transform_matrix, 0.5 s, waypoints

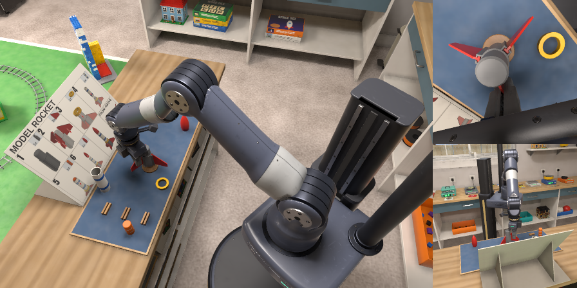R 240 -525 84, 0 0 -100, -6 100 0, 2. Base. Camera 445 115 970, -41 -46 -79, -75 67 0
matrix: -0.998 -0.061 -0.005 0.240 -0.061 0.998 0.002 -0.525 0.005 0.002 -1.000 0.084; gripper: 0.002
base: 0.000 0.000 0.000

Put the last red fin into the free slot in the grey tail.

matrix: -0.998 -0.061 -0.005 0.239 -0.061 0.998 0.002 -0.525 0.005 0.002 -1.000 0.072; gripper: 0.000
